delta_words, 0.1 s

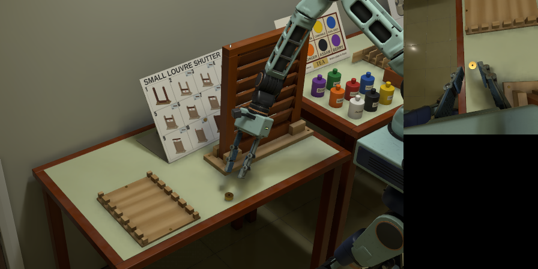R 116 1067 1440, -33 86 -38, -74 2 68, 40. Base. Camera 1169, 0 55 84, 100 -1 0

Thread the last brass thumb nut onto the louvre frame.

R left 8 down 20 near 7 ccw 2 tipleft 2 B500500500
